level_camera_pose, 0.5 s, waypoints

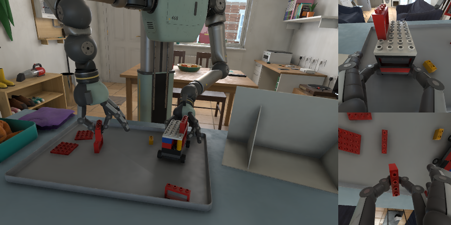R -194 286 539, 11 99 3, 97 -12 23, 0, tips 0 -10 144, 23 78 145, 0 4 146, -23 82 143. L 59 362 673, -20 43 -88, -96 7 26, 58, tips 0 40 145, 23 -77 145, 0 -36 147, -23 -78 145. Base. Camera 410, 2 38 92, 100 -6 0
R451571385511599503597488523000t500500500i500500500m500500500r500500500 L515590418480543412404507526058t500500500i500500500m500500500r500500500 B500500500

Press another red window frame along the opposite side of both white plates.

R480562396512599500599488500000t500511495m500481490r500496502 L515591418480544412404507526043t500481496i500499499m500529492
